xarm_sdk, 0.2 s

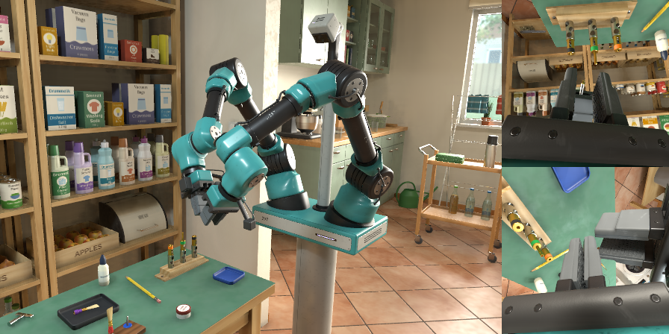R 662 11 179, 21 53 -82, -1 84 54, 4. L 668 53 169, 8 -61 -79, 98 -11 18, 22. Camera 1364 788 518, -74 -64 -20, -65 76 3
right.set_servo_cartesian([661.6, 11.0, 178.5, 146.9, 10.5, 173.7])
right.set_gripper_position(33)
left.set_servo_cartesian([667.8, 53.0, 169.5, 167.0, 35.7, 76.0])
left.set_gripper_position(202)

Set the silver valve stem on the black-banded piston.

right.set_servo_cartesian([659.1, 5.2, 183.6, 148.1, 12.8, 178.9])
right.set_gripper_position(0)
left.set_servo_cartesian([658.2, 92.9, 186.9, 166.6, 31.9, 77.8])
left.set_gripper_position(455)
